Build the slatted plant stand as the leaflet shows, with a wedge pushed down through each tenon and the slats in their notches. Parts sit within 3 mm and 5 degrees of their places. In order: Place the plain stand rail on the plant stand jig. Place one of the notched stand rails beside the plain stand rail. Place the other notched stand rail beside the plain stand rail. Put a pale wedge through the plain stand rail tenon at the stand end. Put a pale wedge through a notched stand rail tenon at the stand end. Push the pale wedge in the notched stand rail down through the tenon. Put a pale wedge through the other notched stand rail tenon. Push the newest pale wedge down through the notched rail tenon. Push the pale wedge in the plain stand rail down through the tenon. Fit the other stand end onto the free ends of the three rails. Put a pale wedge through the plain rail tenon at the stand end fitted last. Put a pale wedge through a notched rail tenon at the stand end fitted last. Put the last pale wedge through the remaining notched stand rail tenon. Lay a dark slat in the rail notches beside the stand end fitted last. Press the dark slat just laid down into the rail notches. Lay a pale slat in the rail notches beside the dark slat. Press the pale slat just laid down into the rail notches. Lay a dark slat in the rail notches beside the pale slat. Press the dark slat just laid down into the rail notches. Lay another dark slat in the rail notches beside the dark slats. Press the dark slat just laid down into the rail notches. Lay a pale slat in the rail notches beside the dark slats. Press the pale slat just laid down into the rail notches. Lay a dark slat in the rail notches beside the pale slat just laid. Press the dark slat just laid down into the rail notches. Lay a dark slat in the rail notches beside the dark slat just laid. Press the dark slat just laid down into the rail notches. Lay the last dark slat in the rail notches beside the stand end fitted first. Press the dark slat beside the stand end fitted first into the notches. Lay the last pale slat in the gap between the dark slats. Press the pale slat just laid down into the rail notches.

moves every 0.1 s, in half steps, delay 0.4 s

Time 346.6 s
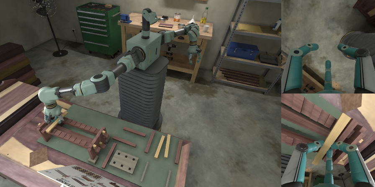C542 R371696403485599505408484535017t500479647i511510643m491510643e447631419 L620670554519597482437498422059t500537646i533481647m467481647e626625631

hold
R498506501502502499500
R500514500504504498500
R500518500
R500514500
R503508501
R503504501t500508496i499496499m502495498
Rt500503499i500499500m500498500
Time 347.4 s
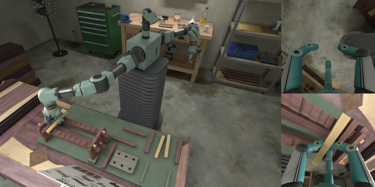C542 R371698403486599507408484536017t500479647i511510643m491510643e446632420 L620670554519597482437498422059t500537646i533481647m467481647e626625631

Rt500499500i501500500m499500500
Rt500498500i502501500m498501500
Rt500497500i503501500m497501500
R501498502t500496500i504502500m496502500
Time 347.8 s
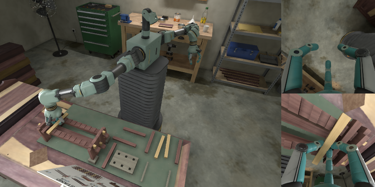C542 R371700403486599507408484536017t500478647i511510643m490510643e446632419 L620670554519597482437498422059t500537646i533481647m467481647e626625631

Rt500498500
Rt500499500
hold
hold
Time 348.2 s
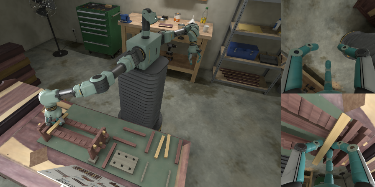C542 R371700403486599507408484536024t500474647i513511643m488512643e446632419 L620670554519597482437498422059t500537646i533481647m467481647e626625631

R499494503
R501480502
R506466504497500499500t500497500i504501501m495501501
R514462518486498497500i506501502m492502502
R522466536474496496500t500498500i507502503m492501503
